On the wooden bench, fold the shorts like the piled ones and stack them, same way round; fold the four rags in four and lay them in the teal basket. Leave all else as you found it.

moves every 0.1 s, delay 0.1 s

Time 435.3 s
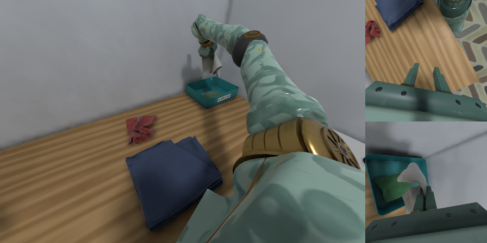C542 R544550448544570557555429544003e547521350 L395559242527594521481527406037e389525162 E448542

R521501513505501497500
R525501516507501496500
R525503516508501495500
R524504515508501495500
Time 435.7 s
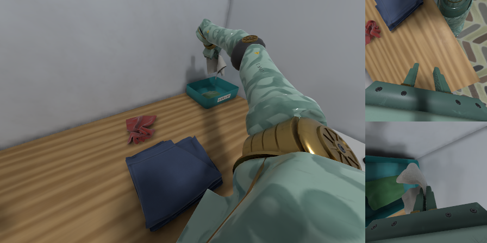C542 R552551453548563561552423538003e547524350 L395559242527594521481527406037e389525162 E448542

R521505514508501495500
R519506513508501495500
R515507511508501495500
R512508508508501495500
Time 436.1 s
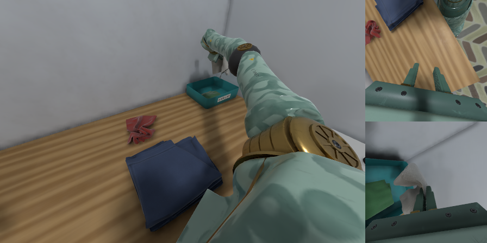C542 R562555459554550567546415527003e546530351 L395559242527594521481527406037e389525162 E448542

R509509506508501495500
R507511504507501496500
R504513501505501497500
R501515500502501499500
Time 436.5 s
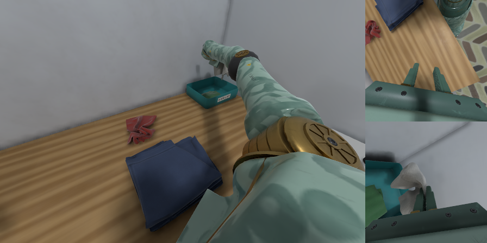C542 R565560461558540571541410517003e548534352 L395559242527594521481527406037e389525161 E448542

R500519499500501500500
R500522499500502500500
R500524500
R500524500500501500500
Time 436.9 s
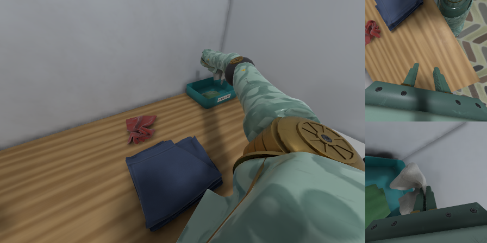C542 R565568461560540570541410516003e546537352 L395559242527594521481527406037e389525162 E448542

R498522498499501502500
R497520497498502503500
R492517494498502504500
R488517491497501505500
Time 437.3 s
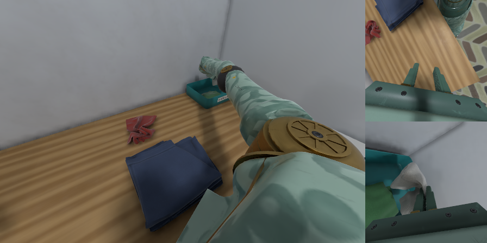C542 R564578461560543567544412517003e540544352 L395559242527594521481527406037e389525162 E448542

R487516490496501506500
R488516491495501507500
R486515491495501508500
R486515491495501508500
